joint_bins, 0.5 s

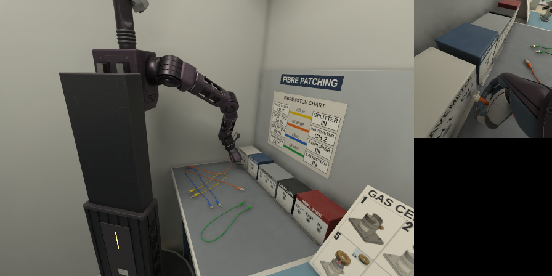R joints 58 44 -119 61 60 -54 -154, 433 -433 39, 51 -22 -83, -77 -53 -34, 2, tips 15 28 90, 16 48 91, 5 38 54, -9 36 48, -18 35 44. Torso joints 909. Base. Camera -638 -478 576, 92 22 -34, 24 -97 1

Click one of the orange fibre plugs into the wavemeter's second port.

127 127 129 123 130 130 124 0 128 129 127 128 127 128 128 128 129 128 127 129 128 128 129 128 128 128 128
